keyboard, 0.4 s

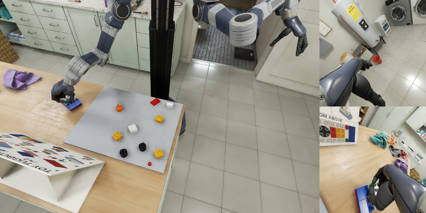R -456 664 585, -6 100 -1, -99 -6 -13, 3, tips 18 33 106, 18 59 108, 6 44 68, -10 41 61, -21 40 55. L 604 441 747, 0 100 0, -76 1 65, 96, tips 15 12 123, 21 -106 124, 4 -106 125, -13 -107 122, -28 -104 102. Base. Camera 702, 2 76 65, 100 -2 0

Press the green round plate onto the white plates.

R> d1 f2 x3
